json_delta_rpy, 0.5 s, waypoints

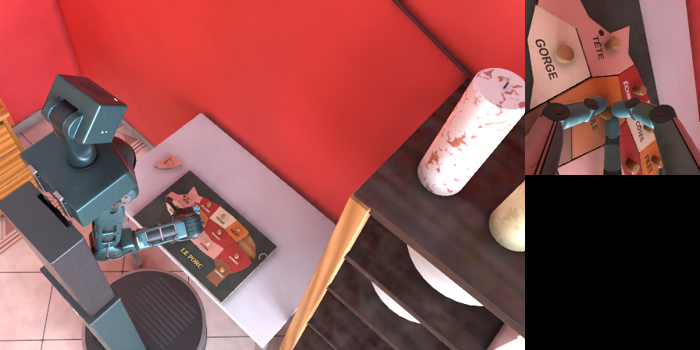R 336 2 42, 61 18 -77, 63 -70 33, 12, tips 0 -17 153, 7 4 148, -16 9 153. Base. Camera -202 -645 1736, 42 30 -86, 68 -73 8

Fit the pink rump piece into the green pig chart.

{"arm": {"position": {"x": 26.4, "y": 13.0, "z": 30.0}, "rotation": {"roll": 0.0, "pitch": 0.1, "yaw": -5.0}, "grip": 0.36, "thumb": {"thumb_x": 0.0, "thumb_y": -19.1, "thumb_z": -0.4}, "index": {"index_x": 23.0, "index_y": 13.4, "index_z": 4.0}, "middle": {"middle_x": -16.1, "middle_y": 9.3, "middle_z": -0.5}}, "base": {"forward": -0.2, "left": 0.0, "turn_left": 0.0}}
